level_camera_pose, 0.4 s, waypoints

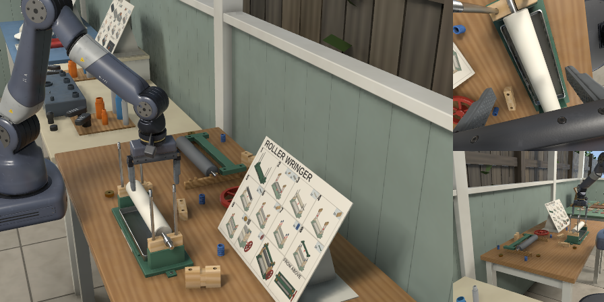R -192 702 1387, -2 100 8, -95 0 -33, 104. Base. Camera 898, 0 41 91, 100 1 0
R452676597498600508405500467104 B500500500

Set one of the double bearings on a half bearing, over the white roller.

R467655574495597522403500477104
